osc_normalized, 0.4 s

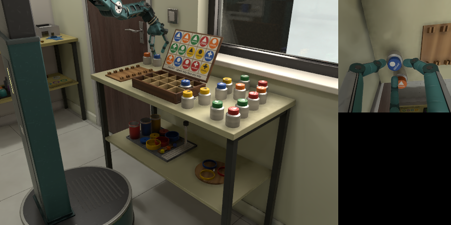R 618 207 79, 0 0 -100, -89 45 0, 47, tips 0 -31 152, 27 16 152, -28 16 152. Base. Camera -319 -1275 498, 51 75 -42, 82 -57 -1

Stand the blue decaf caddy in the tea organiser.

[0.009, 0.004, -0.125, 0.000, 0.000, 0.000, 0.49, 0.000, 0.032, 0.000, -0.026, -0.012, 0.000, 0.024, -0.016, 0.000, 0.000, 0.000, 0.000]
